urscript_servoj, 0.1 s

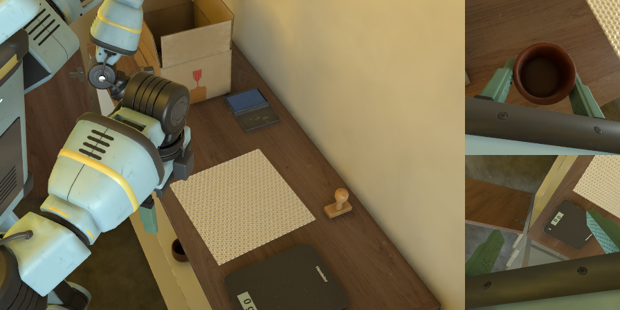R joints 114 1 -80 82 -82 101 -98, 427 64 1143, 0 0 -100, 0 100 0, 110. L joints -36 116 -44 135 -46 -65 156, 203 487 853, 64 14 -75, 21 -98 -1, 66. Torso joints 486. Camera 699 -421 1840, -21 64 -73, 94 34 2
servoj([1.9969, 0.0227, -1.4000, 1.4295, -1.4258, 1.7632, -1.7059]) # right
rq_move(0) # right
servoj([-0.6297, 2.0244, -0.7629, 2.3535, -0.8111, -1.1290, 2.7245]) # left
rq_move(102) # left
set_torso([0.486])

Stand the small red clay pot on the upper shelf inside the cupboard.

servoj([1.9969, 0.0242, -1.3995, 1.4320, -1.4256, 1.7630, -1.7045]) # right
servoj([-0.6332, 2.0162, -0.7800, 2.3677, -0.8309, -1.1494, 2.7113]) # left
rq_move(127) # left
